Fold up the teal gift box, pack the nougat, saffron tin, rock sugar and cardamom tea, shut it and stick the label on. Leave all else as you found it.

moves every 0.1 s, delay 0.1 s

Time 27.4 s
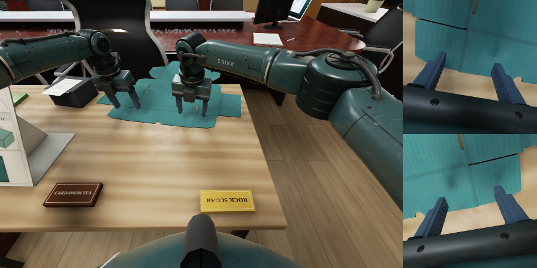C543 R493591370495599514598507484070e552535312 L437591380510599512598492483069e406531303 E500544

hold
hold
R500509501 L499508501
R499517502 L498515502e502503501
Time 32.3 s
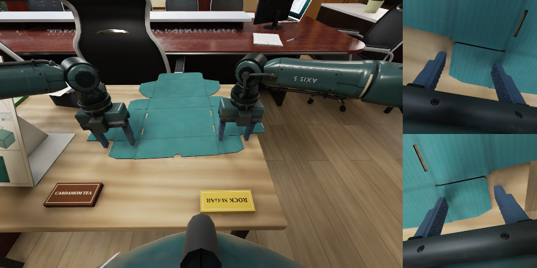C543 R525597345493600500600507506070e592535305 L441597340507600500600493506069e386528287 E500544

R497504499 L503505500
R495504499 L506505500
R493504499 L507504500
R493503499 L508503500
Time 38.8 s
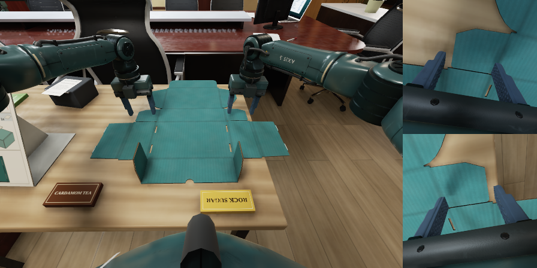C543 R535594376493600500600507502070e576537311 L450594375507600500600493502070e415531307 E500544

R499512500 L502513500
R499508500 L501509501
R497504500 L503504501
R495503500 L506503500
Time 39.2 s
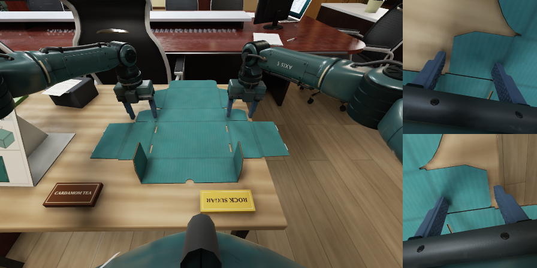C543 R535598376493600500600507502070e576538311 L451598375507600500600493502070e416533308 E500544

R494502500500500500500 L507502500
R493501500 L507501500
R495499500 L504499501
R496495500 L503495501
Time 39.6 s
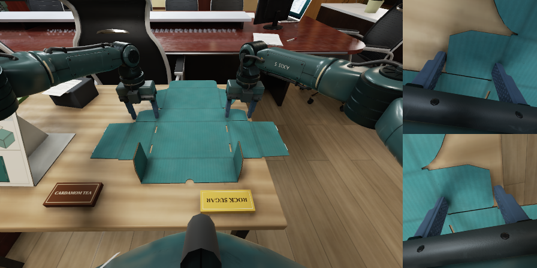C543 R533598376494600500600506501070e575538311 L452598375506600500600494502071e417533308 E500544

R497490500 L502491500
R496487500 L503487500
R495485500 L505484500
R493483500 L508482500
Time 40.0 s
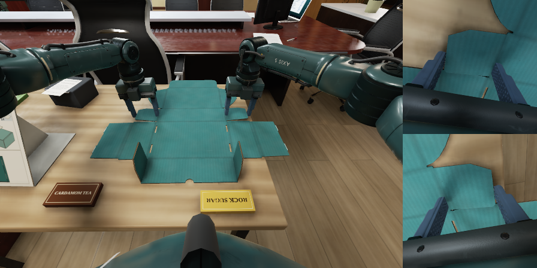C543 R533594376494600500600506501070e574536311 L453594375506600500600494502071e417531308 E500544

R489480500500500501500 L511480500e506489501
R486478500500500502500 L514479500500501497500e507489502
R482479499500500506500 L518479500500501494500e504492500
R479480499500500510500 L521480501500500490500e502495500
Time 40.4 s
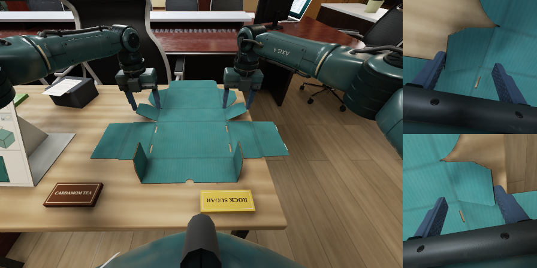C543 R529586376492600500600508501071e572532311 L456586375508600500600492501071e418527308 E500544

R476482499499500512500 L525482501500500488500
R473485500499500512489 L527486501500500487488
R472491500499499513500 L528492501500500487500
R474497500500499513484 L526498501500500487478
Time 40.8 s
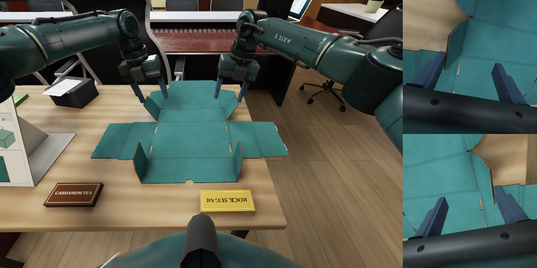C543 R520578376477597500597523501061e570532312 L466577376523597501597477502065e419526309 E500544

R475504500500500513500 L526504501500500487500
R477509500499500513487 L524509501500500487487
R481517500499500510500 L519517501500500490500
R485522500500500507495 L514523500500500492496
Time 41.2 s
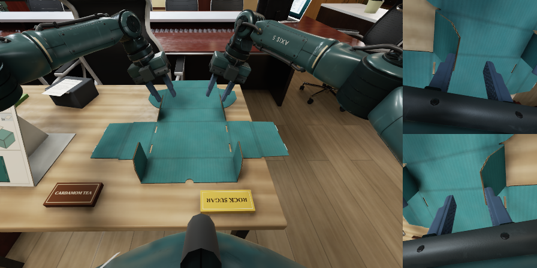C543 R510579376460592499592540501038e570536312 L476579376540592501592460502038e419531309 E500544

R489524499500500505500 L510525500500500495500
R493523499500500504500 L507523500500500496500e501511502
R494520500500500503500 L507520500500501497500
R495515500500500502500 L506515500501500498500
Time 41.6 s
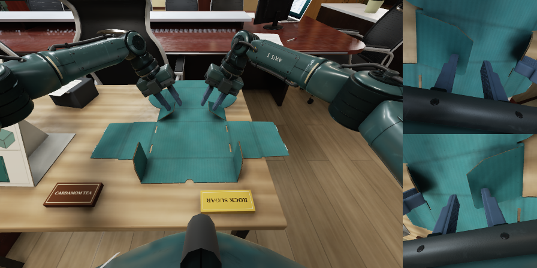C543 R506589375454589499589546502035e570543312 L480589376546589500589454502035e419537309 E500544

R496512500 L504512500
R499506500500500500505 L501505500500500500505
R508486500500500496500 L492486500500500504500
R517466499500500492539 L483466498500500508539
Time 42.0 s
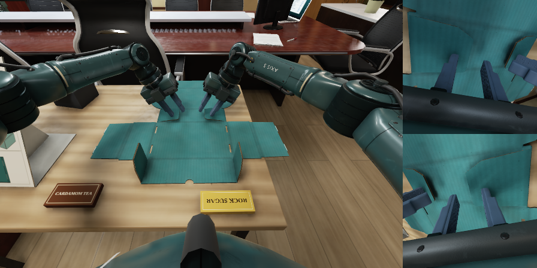C543 R504592375454589499589546502040e570543312 L481592376546589501589454501040e419538309 E500544

R524457491500500489500 L476457489500500512500
R528462479500500486500e524467494 L472462478499500514500e482466487
R536475464500500486500e542472487 L465476463499500514500e466472479
R544489454500500488500 L457489453499500512500e454481472
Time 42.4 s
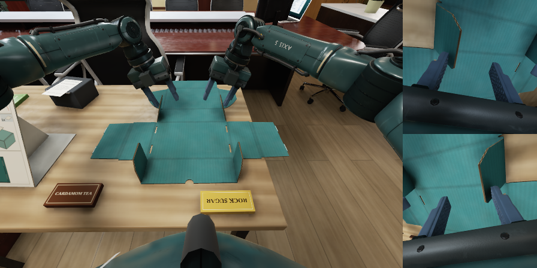C543 R515576370470595500595530502071e580530309 L470576369530595501595470501071e411524304 E500544

R554505458500500490500 L448504456499500510500e452491469
R561515467499500491500 L441515465499500509500e456499468
R564523477499500491500 L437523475499500508500e462506470
R562526482499500492500 L438526480499501508500
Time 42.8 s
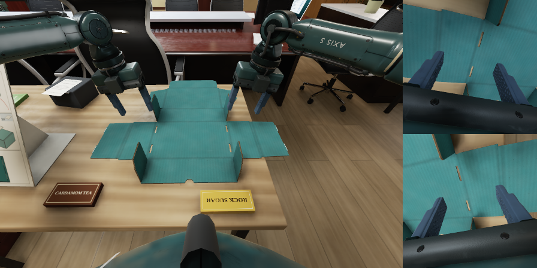C543 R538578354484599500599516501075e602529298 L448579353516599501599484502075e392523291 E500544

R549534488499500493500 L452533486499500507500
R530536493499500495500 L471536492499500505500
R514526497 L486526497
R505509499 L495509499
